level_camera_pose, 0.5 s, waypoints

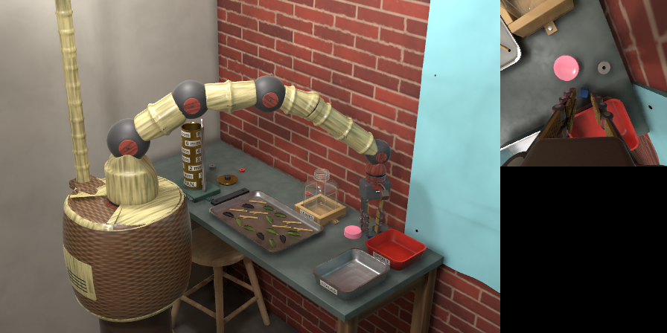R 401 1226 1994, 0 100 0, 96 0 26, 32. Base. Camera 2046, 0 45 89, 100 0 0
R600806748500600500596500526032 B500500500

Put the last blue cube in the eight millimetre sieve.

R600814748500600500596500527032
